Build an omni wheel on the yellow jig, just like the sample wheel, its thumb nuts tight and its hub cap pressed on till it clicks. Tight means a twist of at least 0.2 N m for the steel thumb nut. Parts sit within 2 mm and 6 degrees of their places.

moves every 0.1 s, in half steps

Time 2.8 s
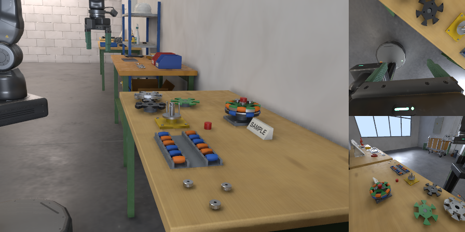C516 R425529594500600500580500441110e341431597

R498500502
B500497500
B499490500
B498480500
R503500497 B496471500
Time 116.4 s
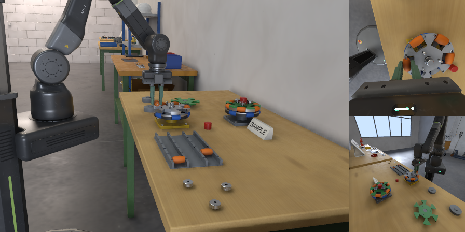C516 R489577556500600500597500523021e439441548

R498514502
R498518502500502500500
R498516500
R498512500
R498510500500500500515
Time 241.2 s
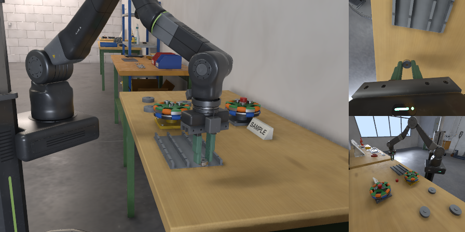C516 R525582436501600499588500548024e469469485

R478476602502468502500
R479478604502468502500
R479478604500468500500
R479480604500468500500
R479480604502468500500
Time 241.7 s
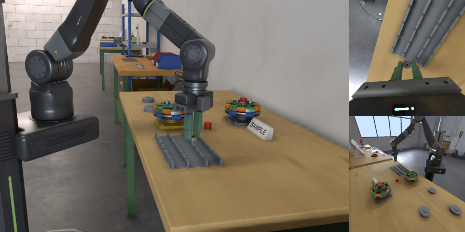C516 R519577464500600499569500572024e463456501

R479482604502468500500
R477482604500466500500
R477482604500466500500
R479484604502468500500
R479486604502468500500
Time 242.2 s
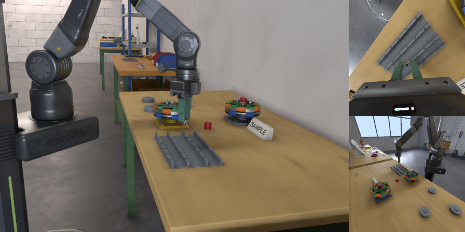C516 R514572492500600500544500590024e456448517

R477486604500468500500
R477486604500468500500
R477486604502468500500
R479488604502468500500
R479490604502468500500
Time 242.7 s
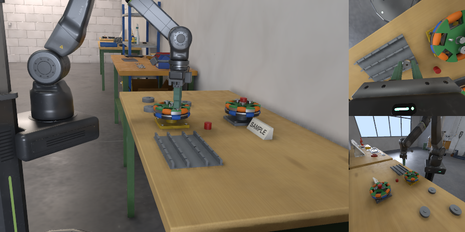C516 R509569521500600499514501599024e448442530

R477494604502470500500
R479494604500472500500
R480498600500472500500
R481502588502476500500
R484506572502480500500
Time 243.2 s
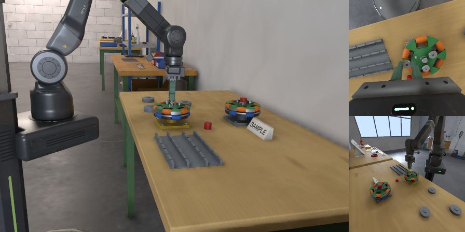C516 R504569547500600499489501599024e443441542

R489512551502486500500
R494514529502492500500
R495510511500496500500
R497502503
hold
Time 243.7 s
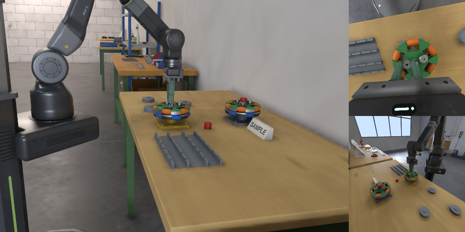C516 R503572553500600500483500599024e444442546

hold
hold
hold
R497498497
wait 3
R496502499500498498500
R497506497
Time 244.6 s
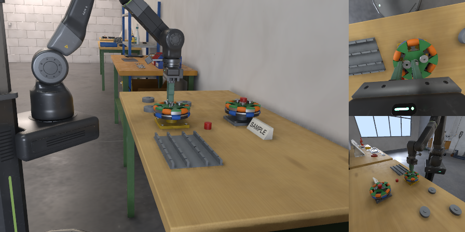C516 R503572552500600500483500598024e443442546

R497508497500498500500
R496508499
R498508500
R498508500
R498506500
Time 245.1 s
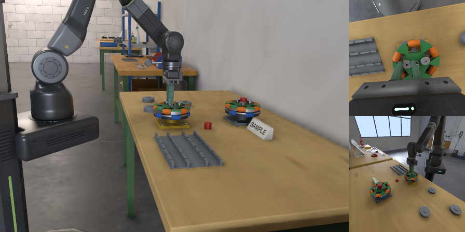C516 R503574552500600500482500598024e445443546

hold
R498500500
hold
hold
R498500500500544500500
R498500500500588500500
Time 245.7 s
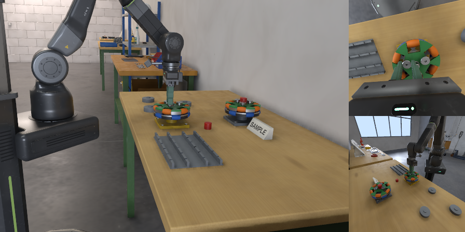C516 R502575552500600500495500600024e445443547

R498500500500602500500
R498500500500602500500
R498498500500604500500
R498498500500604500500
R498498498500604500500
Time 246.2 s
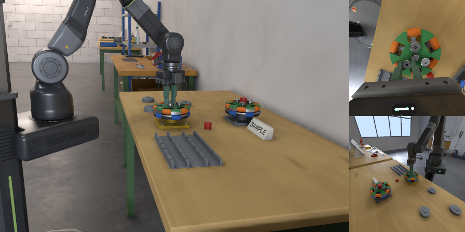C516 R503575553500600500579500561024e446443547

R498498498500604500500
R498498500498604500500
R498498500498602500500
R498498498500602500500
R498498498500604498500
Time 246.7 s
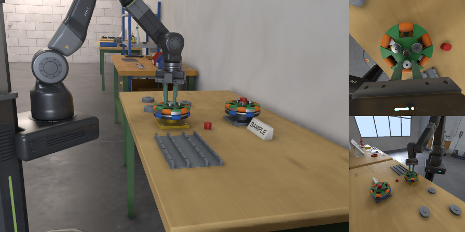C516 R503575553500600500595500469024e446443547

R498498498500604500500
R498498498500604500500
R498498498500604500500
R498498500500604500500
R498498500498604500500
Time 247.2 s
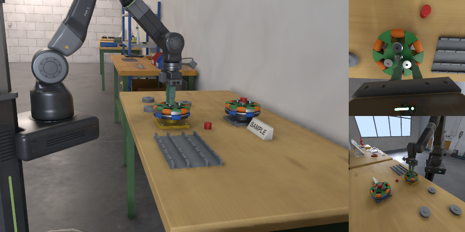C516 R503575552500600500527500404024e446444547

R496498499500604500500
R498498500500604500500
R498498500500602500500
R496498499500602498500
R496498499500604498500
